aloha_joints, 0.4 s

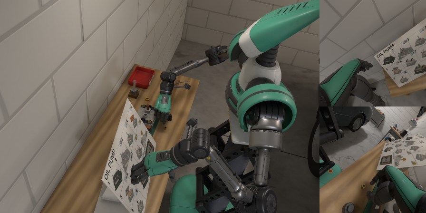R joints 27 48 -49 111 77 -62 -48, 353 -82 52, 1 3 -100, 2 100 3, 9, tips 14 28 124, 16 62 125, 6 43 74, -10 40 66, -21 39 59. L joints 2 57 41 118 66 -101 4, 373 465 342, 0 0 -100, -100 0 0, 96, tips 15 12 123, 21 -106 124, 4 -106 125, -13 -107 122, -28 -104 102. Torso joints 370. Base. Camera 390 1023 1132, 0 -74 -67, -99 -9 11
[0.030, 0.988, 0.717, 2.054, 1.156, -1.767, 0.068, 1.00, 0.015, 0.012, 0.123, 0.021, -0.106, 0.124, 0.004, -0.106, 0.125, -0.013, -0.107, 0.122, -0.028, -0.104, 0.102, 0.470, 0.830, -0.859, 1.935, 1.346, -1.080, -0.836, 0.10, 0.014, 0.028, 0.124, 0.016, 0.062, 0.125, 0.006, 0.043, 0.074, -0.010, 0.040, 0.066, -0.021, 0.039, 0.059, 0.370, 0.000, 0.000, 0.000]

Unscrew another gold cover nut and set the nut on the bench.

[0.029, 0.988, 0.717, 2.053, 1.155, -1.767, 0.068, 1.00, 0.015, 0.012, 0.123, 0.021, -0.106, 0.124, 0.004, -0.106, 0.125, -0.013, -0.107, 0.122, -0.028, -0.104, 0.102, 0.515, 0.906, -0.728, 2.069, 1.151, -1.085, -0.225, 0.09, 0.015, 0.029, 0.124, 0.016, 0.064, 0.125, 0.006, 0.043, 0.075, -0.010, 0.040, 0.067, -0.021, 0.039, 0.060, 0.370, 0.000, 0.000, 0.000]
